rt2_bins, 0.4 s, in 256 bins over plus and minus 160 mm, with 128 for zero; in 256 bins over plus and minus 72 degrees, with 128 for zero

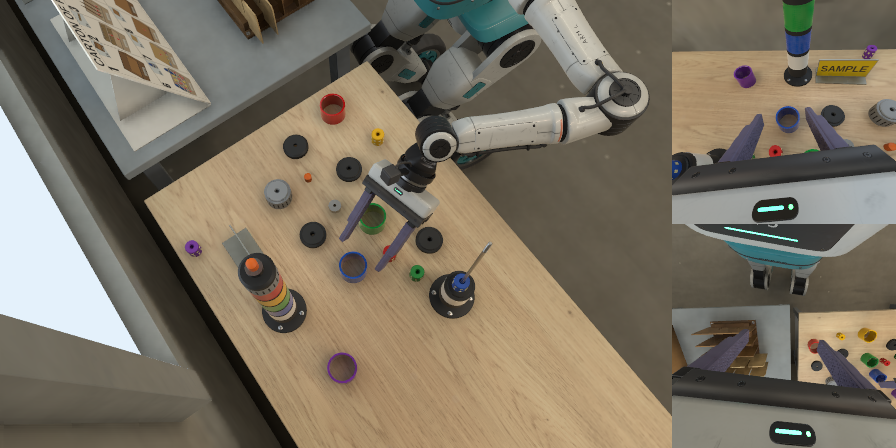R 300 53 298, 0 0 -100, 0 100 0, 128. L 497 550 95, 64 28 -71, 40 -92 0, 78. Base. Camera 632 824 1132, -10 -31 -94, -91 41 -4

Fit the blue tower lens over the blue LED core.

0 128 128 128 128 128 128 0 138 128 113 128 128 123 99 128 128 128
